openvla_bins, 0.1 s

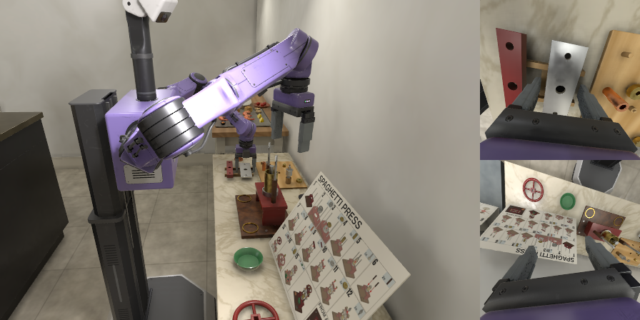R 123 -50 746, -1 91 41, -51 -36 78, 94. L 27 44 1479, -1 91 41, 100 -1 5, 72. Base. Camera 673, 1 -91 -41

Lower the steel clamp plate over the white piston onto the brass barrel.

128 128 128 128 128 128 255 128 128 128 128 128 128 97 128 128 128
